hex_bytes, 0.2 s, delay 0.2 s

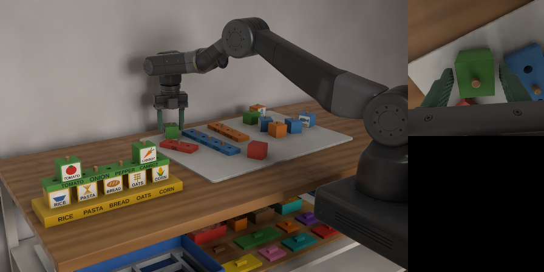R -110 498 1516, 0 100 0, 96 0 27, 60. Base. Camera 541, 0 33 94, 100 -1 0

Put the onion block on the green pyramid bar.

8088057F67F87FE822D11800800800
